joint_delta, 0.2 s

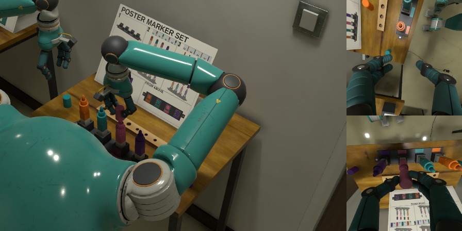R joints 124 38 -64 115 97 -98 25, 381 35 186, 12 3 -99, 16 99 5, 17, tips 0 -16 144, 12 16 146, -12 19 146. L joints 111 94 -52 125 -64 103 -115, 390 271 236, 1 -1 -100, -100 -5 -1, 50, tips 0 34 145, 12 -33 147, -12 -33 147. Torso joints 359. Base. Camera -436 -502 1069, 67 30 -67, 47 -88 7

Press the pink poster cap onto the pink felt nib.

R494499496504492504502486t500524488i500482492m500479492 L500500500500500500500499t500500500i500500500m500501500 B500500500
